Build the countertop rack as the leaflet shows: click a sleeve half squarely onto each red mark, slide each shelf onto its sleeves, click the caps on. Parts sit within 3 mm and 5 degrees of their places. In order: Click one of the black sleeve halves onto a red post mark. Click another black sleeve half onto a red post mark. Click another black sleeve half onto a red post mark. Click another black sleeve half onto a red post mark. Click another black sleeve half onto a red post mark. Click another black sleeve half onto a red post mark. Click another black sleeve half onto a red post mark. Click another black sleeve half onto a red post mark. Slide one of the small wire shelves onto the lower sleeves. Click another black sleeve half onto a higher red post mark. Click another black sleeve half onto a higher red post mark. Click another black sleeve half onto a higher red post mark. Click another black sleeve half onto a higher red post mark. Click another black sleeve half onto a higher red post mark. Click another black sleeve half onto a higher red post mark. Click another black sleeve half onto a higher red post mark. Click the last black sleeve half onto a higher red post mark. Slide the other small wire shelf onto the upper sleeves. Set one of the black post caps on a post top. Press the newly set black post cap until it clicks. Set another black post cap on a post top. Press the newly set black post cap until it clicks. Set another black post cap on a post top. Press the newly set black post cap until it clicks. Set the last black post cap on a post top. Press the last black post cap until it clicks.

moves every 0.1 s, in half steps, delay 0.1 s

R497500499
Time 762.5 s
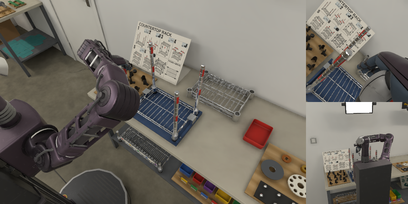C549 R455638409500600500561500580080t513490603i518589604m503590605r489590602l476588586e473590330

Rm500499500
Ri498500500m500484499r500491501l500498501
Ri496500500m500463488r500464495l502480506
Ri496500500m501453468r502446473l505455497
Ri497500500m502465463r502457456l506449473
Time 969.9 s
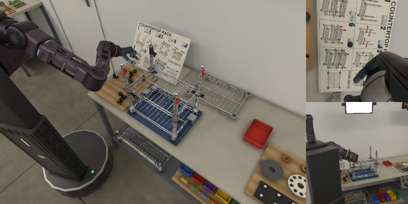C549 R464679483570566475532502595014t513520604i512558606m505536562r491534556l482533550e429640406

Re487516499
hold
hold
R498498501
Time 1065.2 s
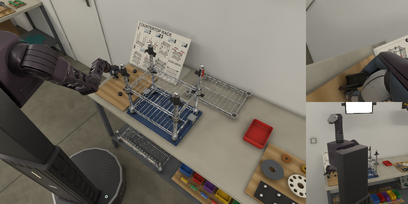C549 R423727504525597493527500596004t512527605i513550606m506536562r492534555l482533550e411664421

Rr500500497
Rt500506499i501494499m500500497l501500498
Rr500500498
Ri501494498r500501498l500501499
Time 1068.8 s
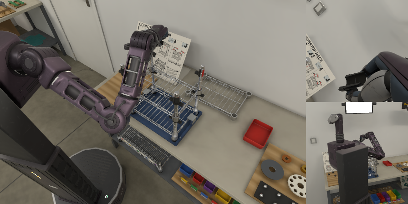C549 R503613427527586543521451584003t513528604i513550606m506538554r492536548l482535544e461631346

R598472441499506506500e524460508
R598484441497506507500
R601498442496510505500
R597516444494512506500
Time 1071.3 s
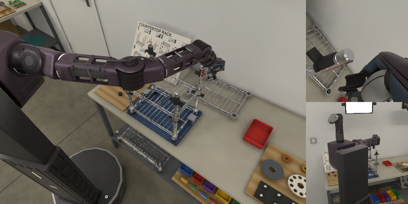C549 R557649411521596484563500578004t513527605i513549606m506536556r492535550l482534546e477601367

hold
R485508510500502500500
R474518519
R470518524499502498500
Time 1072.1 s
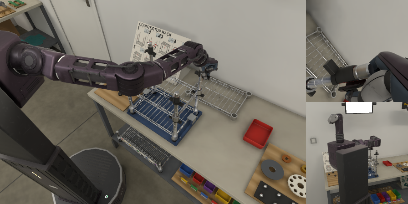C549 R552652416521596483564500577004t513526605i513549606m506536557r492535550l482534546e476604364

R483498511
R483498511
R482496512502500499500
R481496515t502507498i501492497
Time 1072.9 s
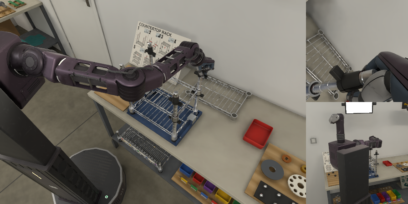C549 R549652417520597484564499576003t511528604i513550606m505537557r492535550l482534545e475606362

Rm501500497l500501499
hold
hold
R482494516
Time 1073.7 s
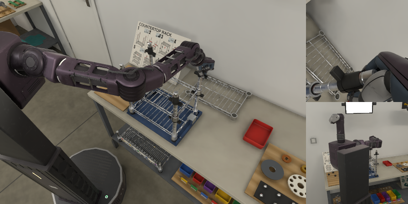C549 R549652418519597485564499577003t510527604i513549606m504537556r492536548l482535544e475606363

R511498495m501501500r500499501l500499501
R509496496
Rt500507498i501494498
hold
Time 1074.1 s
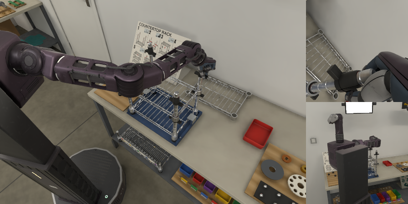C549 R550652417520597484564500577004t513526605i513548606m505537556r492535550l482534545e476605364

Rt498508498i501495499m500500501r500500501
Rl501500501
Rt497508498
R501500494t498505499i500496499
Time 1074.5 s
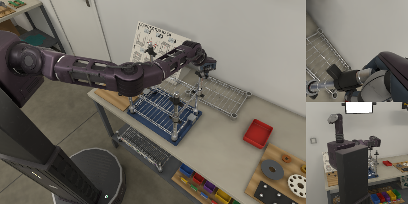C549 R551652417521596483564500577004t513526605i514549606m505537557r492535550l482534546e476605364

R512498485t499501500i500499500l500500499
R525492476t500498500i500501500
R529486474t500496500i500503500r500500499
R524480478t500495499i499506499
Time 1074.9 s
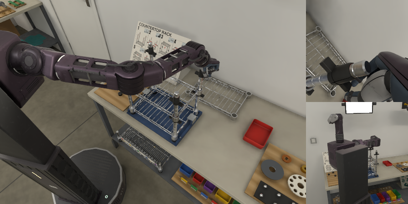C549 R554651414520596483564500577005t513525605i514549606m505537557r492535551l482534545e476604365

R511484488t500495499i499508499m500500502r500500502l500500501
Rt499497499m500499503r500498503
Rt500499500m500499503
R494498499m500499503r500499502l500500501
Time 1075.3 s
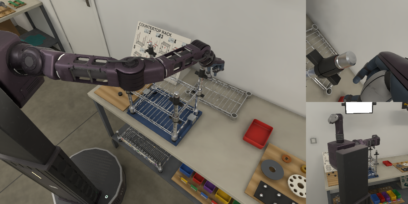C549 R557649412521596483564500577014t513520604i513557605m506536560r492533553l482534546e477601367

Rt500501500m500500502r500500502l500500501
Rl500500501
Rt500498500m500499500r500499501l501499502
Rt500485500i503508501m499499495r500500504l501498499
Rt500483500i503510501r499501505
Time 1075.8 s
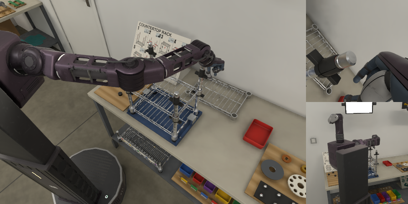C549 R557649412521596483564500577014t513520604i513558605m506536562r492533554l482533547e477602367

Ri503510501m499499495r499501505
Ri503509500m500499496r499501505
Ri502508500m500499497r499501505
Ri501507499r499502505
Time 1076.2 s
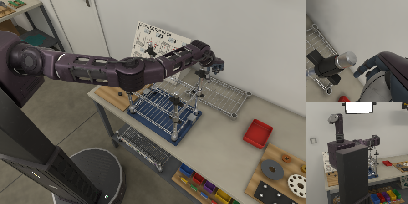C549 R557649412521596483564500577036t513504605i517571606m505534555r491533561l482532546e477602367

Ri501505499r499502505
Ri500503499r500502505
Rr500503505
Rr500503505
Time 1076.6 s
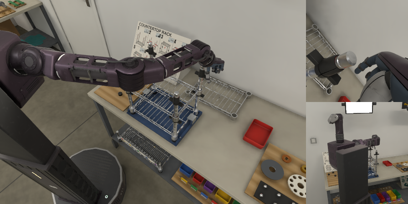C549 R557649412521596483564500577039t513503604i518577605m505534554r490535567l483532546e477602367

Rr500503505
Rr500503505
Rr500504505
R498492501r500504505
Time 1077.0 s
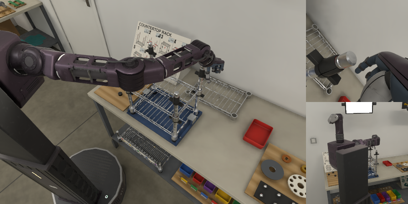C549 R557649412521596483564500577040t513503604i518577605m505534554r490539573l483532546e477602367

R507470507503500501500r500504505
R515444509507500503500r500505505
R518422505509498503500r500505504
R516414492510496505500r500505504
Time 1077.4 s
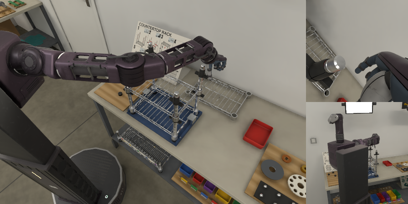C549 R559644413520597485564499577040t513503604i518577605m505534554r490544580l483532546e478598370

R507416470510490505500r500506504
R496428450510488505500r500506504
R486446442509486503500r500506504
R484464446507488503500r500506503
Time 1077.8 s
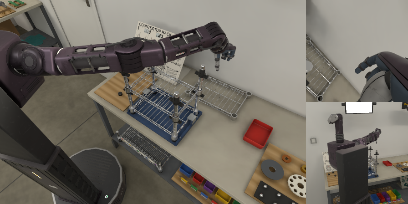C549 R562628408517598493560495580040t513503604i518577605m505534554r490552585l483532546e478591375

R487482468r500505503
Rr500504503
hold
R492500503500500500500r500502502
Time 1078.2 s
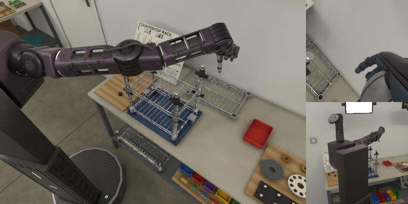C549 R561624401516599497555493583040t513503604i518577605m505534554r490558589l483532546e478590373

Rr500502502
Rr500502502
Rr500502502
R494498502r500502502 B499499501
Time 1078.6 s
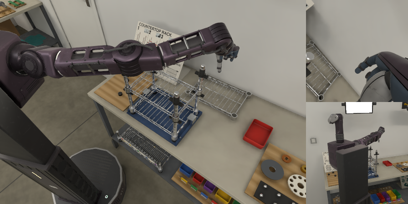C549 R561624401516599498555493583040t513503604i518577605m505534554r490561592l483532546e478591372

Rr500502502 B497495503
Rr500502502 B494489506
Rr500502502 B490482509
Rr500502502 B486476512
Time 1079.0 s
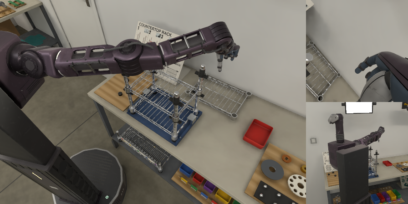C549 R561623402516599498555493583040t513503604i518577605m505534554r490563595l483532546e479590372

Rr500502502 B484472515
Rr500503502 B481467518
B479462520
Rr500503502 B476457522
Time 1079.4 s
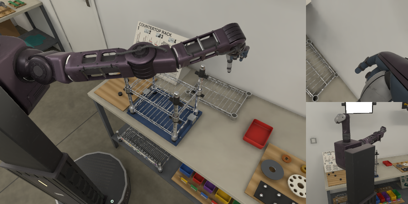C549 R570624400516599498551493586040t513503604i518577605m505534554r490566597l483532546e489590368

Rr500503501 B474454524
Rr500503501 B472450526
Rr500503501 B470447528
B470446528
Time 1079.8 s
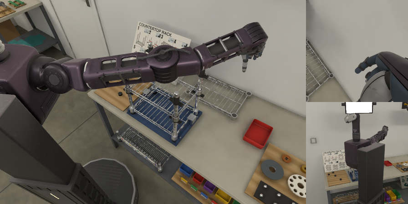C549 R584624401516599499545493589040t513503604i518577605m505534554r490570599l483532546e505590362

Rr500502501 B469443530
Rr500502501 B468442531
Rr500502501 B468442530
Rr500502501 B467441531
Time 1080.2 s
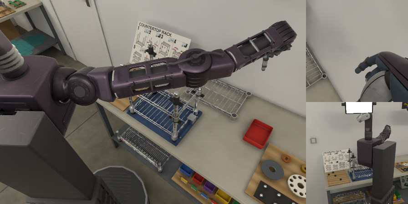C549 R601624402516599501537493593040t513503604i518577605m505534554r490573600l483532546e526590357

Rr500502501 B468442530
Rr500502501 B469443530
Rr500502501 B470445528
B471448528
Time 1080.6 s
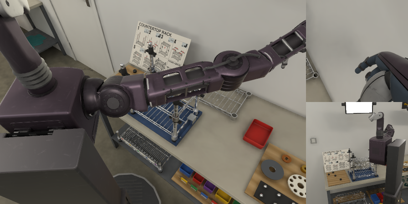C549 R621624405516599502528493596040t513503604i518577605m505534554r490576602l483532546e553590353

B473451526
B475455524
B476458522
B479463520
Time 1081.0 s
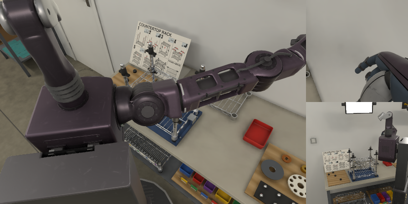C549 R634623408515599503521493598040t513503604i518577605m505534554r490577602l483532546e567590352

B482467517
B484472514
B487478511
B490484509
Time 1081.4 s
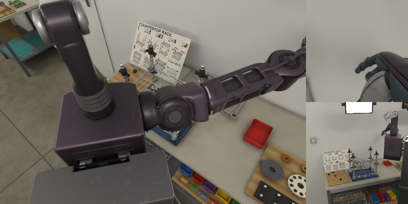C549 R644624412515599504516493598040t513503604i518577605m505534554r490577602l483532546e580590351

B494489506
hold
hold
hold
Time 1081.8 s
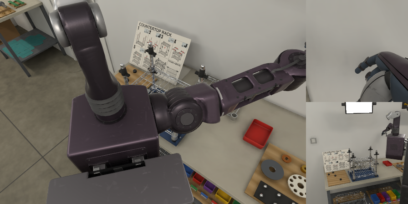C549 R648624413515599505514493599040t513503604i518577605m505534554r490577602l483532546e584590351

hold
hold
hold
hold
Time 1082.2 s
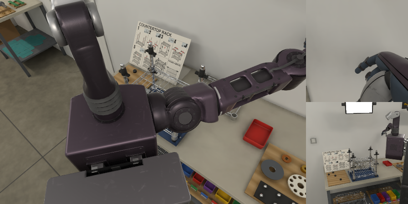C549 R647623413515599505514493599040t513503604i518577605m505534554r490577602l483532546e584590351

hold
hold
R493502497
R493510497e500512500
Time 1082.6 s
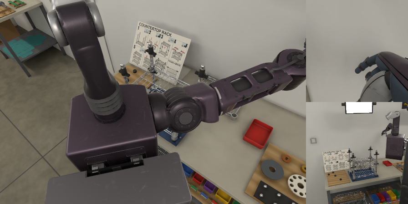C549 R647624413515599504514493599040t513503604i518577605m505534554r490577602l483532546e584590351

R493520497e500522500
R494528499e498532501
R494536499e500538500
R493546497e502546496
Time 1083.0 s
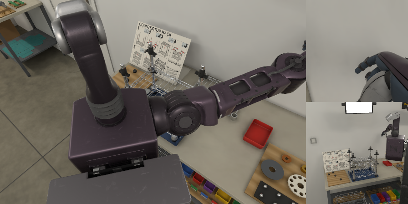C549 R647627413515599505514493599040t513503604i518577605m505534554r490577602l483532546e584594351

R493550497e502548496
R493546497e502544499
R493540497e500542500
R493540497e500544500
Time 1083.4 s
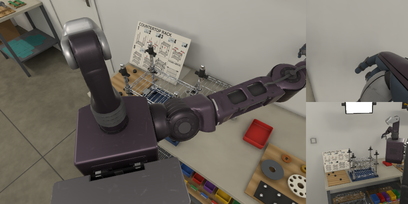C549 R647637413515599504514493599040t513503604i518577605m505534554r490577602l483532546e584603351

R493544497e500546500
R494548499e500550500
R494546499e501548502
R495542496e500544500
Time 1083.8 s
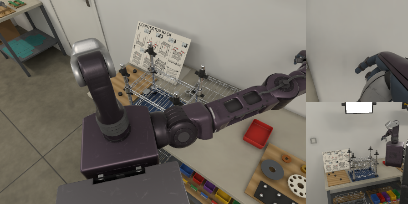C549 R647646413515599505514493599040t513503604i518577605m505534554r490577602l483532546e584612351

R493536497e500538500
R493536497e500538500
R494536499e498540501
R494540499e500542500
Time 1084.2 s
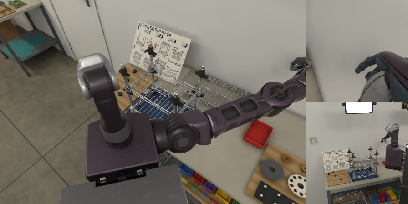C549 R647654413515599504514493599040t513503604i518577605m505534554r490577602l483532546e584620351

R493536497e500538500
R493540497e500542500
R493542497e500546500
R494548499e500550500
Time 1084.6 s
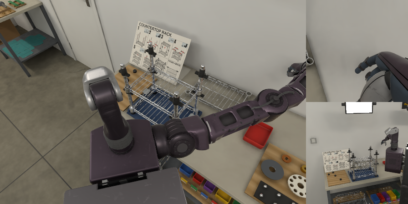C549 R647662413515599505514493599040t513503604i518577605m505534554r490577602l483532546e584628351

R494544499e499546503
R496546498e500548500
R495540496e500544500
R495540496e500542500
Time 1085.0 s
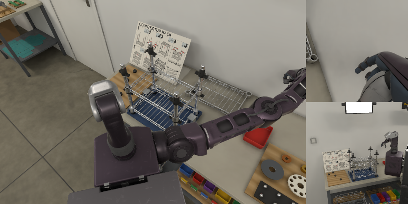C549 R647671413515599505514493599040t513503604i518577605m505534554r490577602l483532546e584638351

R494538499e500540500
R494536499e500538500
R494534499e500536500
R493532497e500536500
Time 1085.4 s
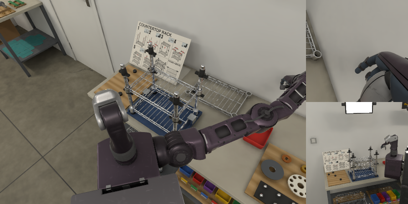C549 R647680413515599504514493599040t513503604i518577605m505534554r490577602l483532546e584646351

R493538497e500540500
R494540499e499544503
R496536498e498542504
R496528498e498532504
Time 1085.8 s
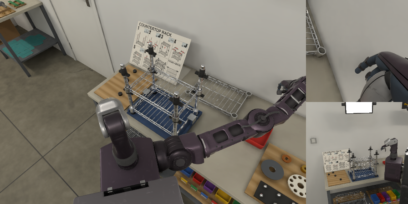C549 R647687413515599504514493599040t513503604i518577605m505534554r490577602l483532546e584654351

R494516499e499520503
R494506499
hold
hold
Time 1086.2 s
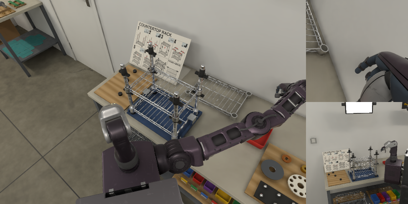C549 R647691413515599504514493599040t513503604i518577605m505534554r490577602l483532546e584658352

R474510500503490501500
R452516507507482500500
R434522512512474500500
R424524516512468500500
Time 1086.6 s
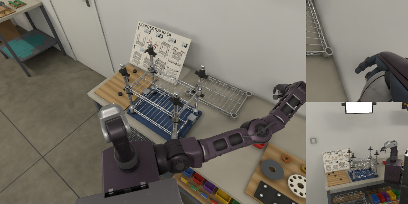C549 R643693414514599508508491599040t513503604i518577605m505534554r490577602l483532546e586665347

R417530523512462500500
R412532530509460499500
R411536539508460497500
R408534543505462497500
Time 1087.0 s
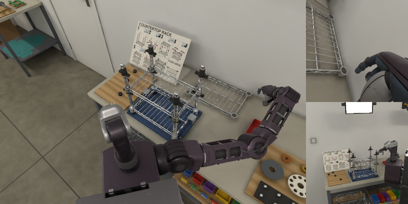C549 R625699419512597519482483597040t513503604i518577605m505534554r490577602l483532546e585682342

R401532545505462497500
R398526545505464497500e497516502
R395518544502464496500
R399510546501466494500
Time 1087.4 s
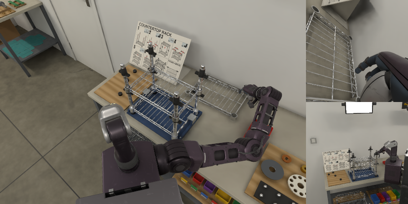C549 R609704427510596525461481590040t513503604i518577605m505534554r490577602l483532546e584686342

R414506548497468492500
R437506546493472493500
R452504540493476493500e499450543
R470504534494482494500
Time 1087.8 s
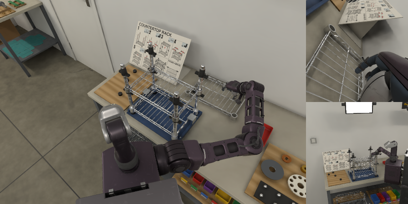C549 R592706437510596525441486579040t513503604i518577605m505534554r490577602l483532546e584681347

R481504529494484494500
R485502529491484494500
R480502532491484494500
R480500535491484494500e466504562
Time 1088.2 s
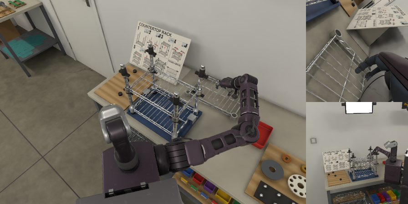C549 R587707443511597521431492572040t513503604i518577605m505534554r490577602l483532546e581679357

R480502535493484493500e468494564
R486498526494488494500e473490546
R492498513e485496524
hold
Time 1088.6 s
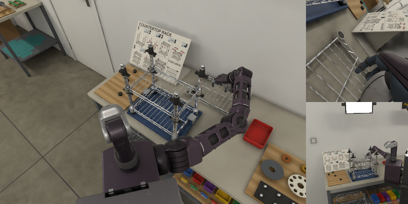C549 R583708449513598516424499564040t513503604i518577605m505534554r490577602l483532546e575679369

hold
hold
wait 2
R501498497
hold
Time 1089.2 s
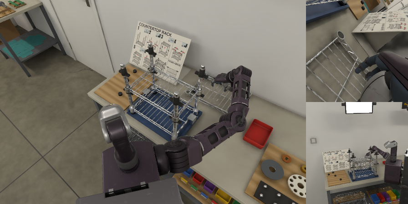C549 R583708450513598516423500564040t513503604i518577605m505534554r490577602l483532546e574679370

hold
hold
R497526507
R497554514500498500500e490506511
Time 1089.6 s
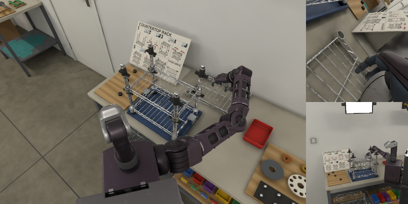C549 R584708450513598516423500564040t513503604i518577605m505534554r490577602l483532546e574679370

R499572517e486508516
R504570514
R503564512
R503554508
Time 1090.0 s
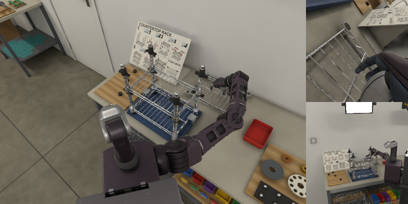C549 R584720453513598516423499564040t513503604i518577605m505534554r490577602l483532546e572681373

R503538505
R501526502
R500510500
Rr499500500
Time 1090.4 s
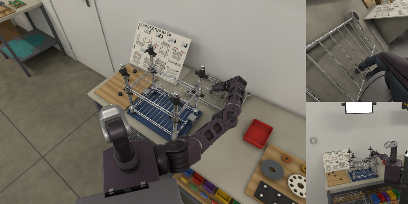C549 R585729454513598516423499564040t513503604i518577605m505534554r490577602l483532546e568683376

Rt499499500r499501499
hold
Rt499500500r499502499
Ri500487500r500488500
Rt500502499i500485500r500487500
Rt500501500i500486500
